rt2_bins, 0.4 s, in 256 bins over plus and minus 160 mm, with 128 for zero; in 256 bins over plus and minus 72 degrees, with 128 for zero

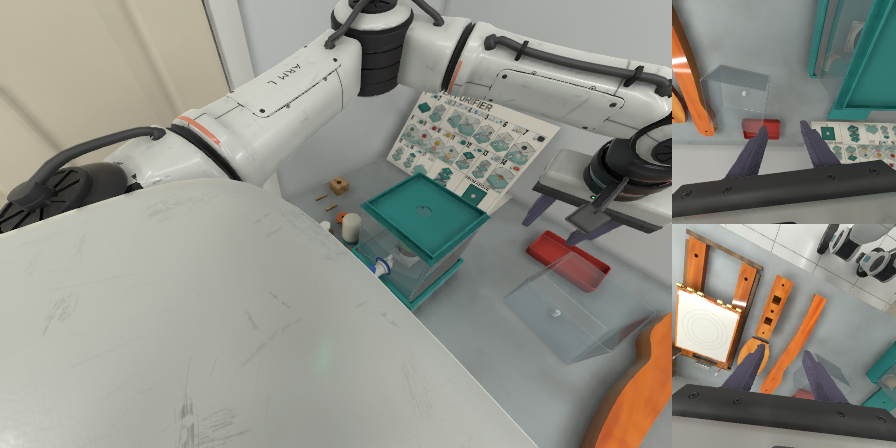R 469 -298 258, 20 6 -98, -28 96 0, 67. L 591 66 238, 42 6 -90, -21 98 -3, 58. Base. Head 54 49. Camera 115 64 569, 38 53 -75, 81 -58 0

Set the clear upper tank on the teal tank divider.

0 128 128 128 128 128 128 121 172 97 83 132 123 97 171 128 128 128 128 128
